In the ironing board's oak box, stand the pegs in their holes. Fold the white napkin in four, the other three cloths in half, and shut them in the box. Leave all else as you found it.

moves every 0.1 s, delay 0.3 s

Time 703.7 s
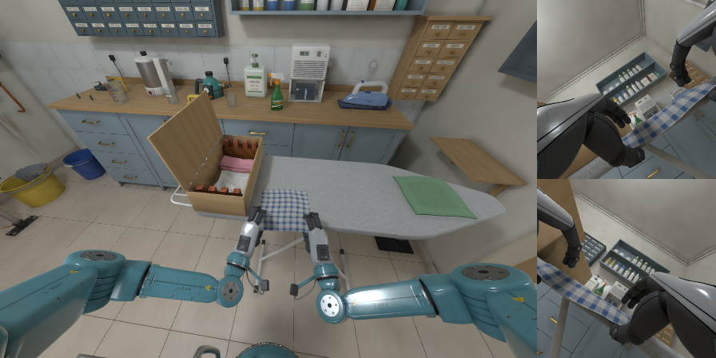C542 R530625330488549586506413550042t515519624i521576625m504577625e595584270 L493625334530549582494587450045t515481624i521424625m504420625e412591279 E506543

R500498499t500500501i500497501m500496501 L500497496t500496500i500505500m500505500
R500498499t500499500i499500500m501500500 L500497497t500497500m500505500
R500498499t500507499i500496499m500498499 L500498498i500502500m500501500
Rt500501500i500497500m500497500 L500499499t500491498i500506499m500503499
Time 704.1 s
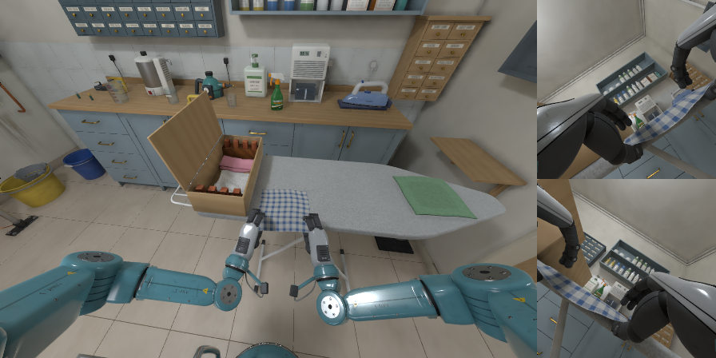C542 R530624329488549586506413550033t515524624i521571625m504572625e595584270 L493624332530549582494587450036t515478624i521428625m504427625e411591278 E506543

R500499499t500502500i500498500m500499500 L500499499t500497500i500504500m500504500
R500499499t501508498i500494499m500497499 L500499499t500497500
R500499499t500502500i500498500m500496500 L500499499t500502501i500498501m500501501
R500499500t500504500i500497500m500498500 Lt500496499i500503499m500501499
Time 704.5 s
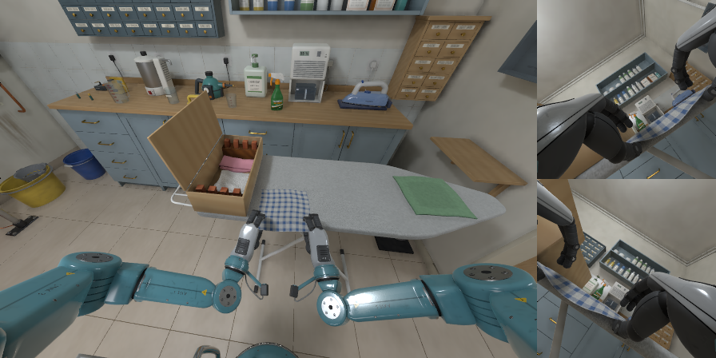C542 R530623329488549586506413550026t515527624i521568625m504570625e596584270 L493624332530549582494587450029t516474624i521432625m504430625e411591278 E506543

Rt501510497i500493498m500496499 Lt500499500i500501500m500502500
Rt500499501i500500501m500498501 Lt500497499i500503499
Rt500501500i500499500m500499500 Lt500493499i500505499m500503500
Rt499493502i500504501m500500501 L500499500t500501500i501500500m499500500
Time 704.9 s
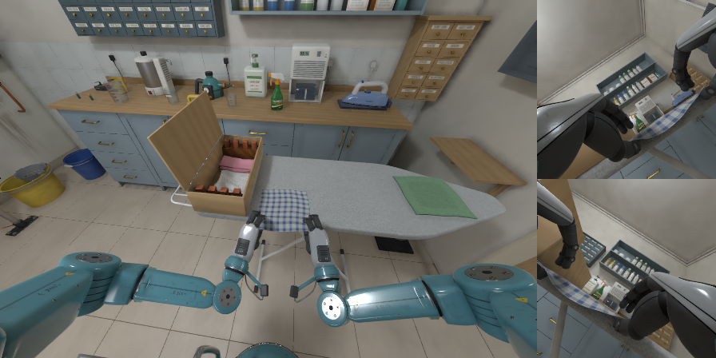C542 R530623329488549586506413550020t516530624i521564625m504567625e596584270 L493623331530549582494587450024t515472624i521434625m504433625e411591278 E506543

Lt500495499i500503499m500502499
Lt500504501i500497501m500500501
Rm500499500
Lm500499500
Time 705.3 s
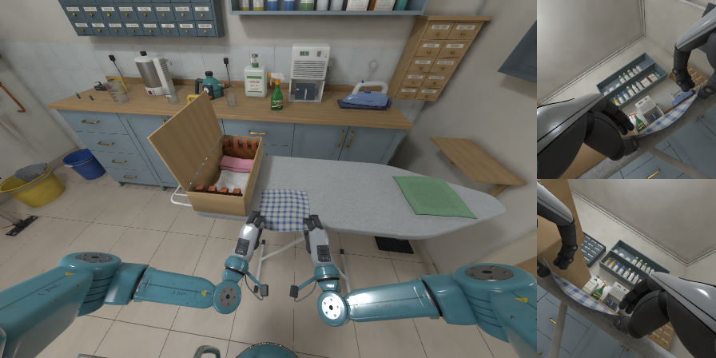C542 R530623329488549586506413550016t516533624i521562625m504565625e596584270 L493623331530549582494587450015t516467623i521439624m504436625e411591278 E506543

hold
hold
Rt500502500i500498500m500499500 Lt500499500i500501500m500502500
Rt500505499 Lt500495499i500503499m500501500
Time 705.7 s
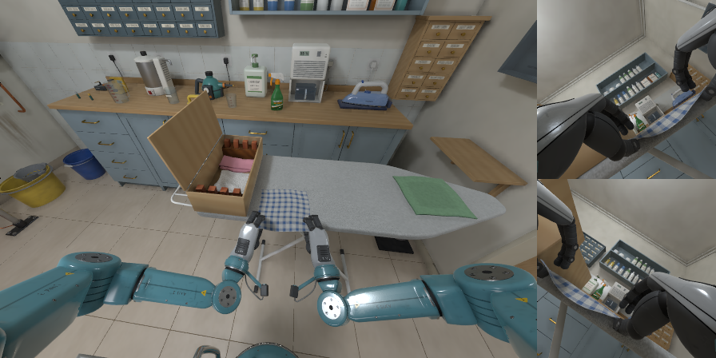C542 R530623329488549586506413550020t515529624i521564625m504564625e596584270 L493623331530549582494587450020t515471624i521436625m504435625e410591278 E506543

Rt500501500i500499500m500499500 Lt500499500i500501500m500501500
Rt500505499i500498499m500498499 Lt500496499i500503499
Rt500501500i500498500m500497500 Lt501491498i500506499m500503499
R500499501t500503500i500497500m500495500 Lt500498501i500503501m500504501
Rt500502501i500498501 Lt499500501i500502501m500504500
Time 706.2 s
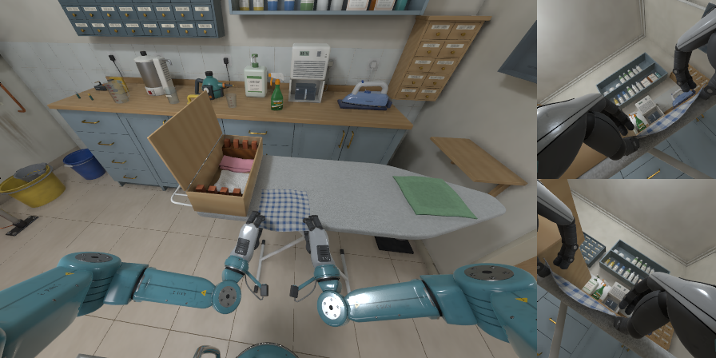C542 R530623329488549586506413550016t515532624i521563625m504563625e596584270 L493623331530549582494587450016t516468624i521438625m504437625e410591278 E506543

R500500501i500496500m500495500 Lt499501502i500503501m500504501
Rt500503500i500496500 Lt499497501m500505500
Ri500498499m500499499 Lt500496499i500504499m500502500
R500500500t501509497i500495498m500497499 Lt500498500i500501500m500502500
